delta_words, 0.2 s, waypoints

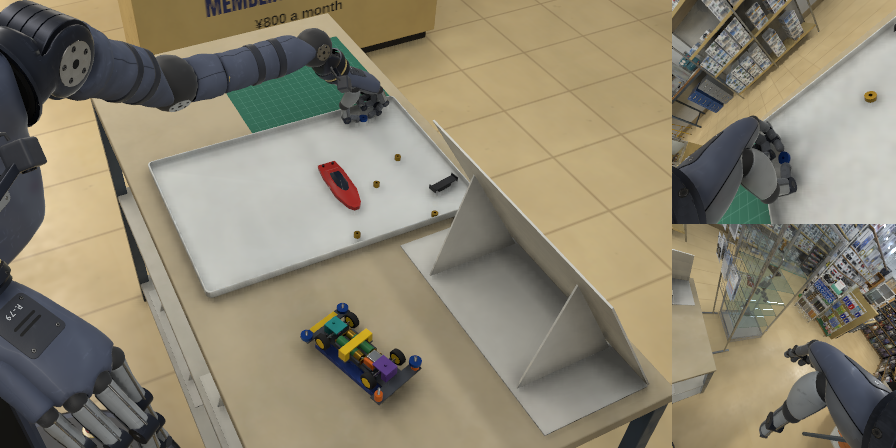R -190 542 341, 0 100 0, 91 0 -43, 96, tips 15 -12 123, 21 106 124, 4 106 125, -13 107 122, -28 104 102. L 58 1010 1344, 0 100 0, -91 0 -42, 9, tips 17 -29 106, 18 -63 107, 7 -44 74, -10 -40 66, -21 -39 59. Base. Camera 1010, 0 70 71, 100 0 0

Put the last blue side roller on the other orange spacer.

R right 0t500500500 L down 1 tipaway 0 close 4t501498500i501504501m500500500r500500499l499500500 B500500500
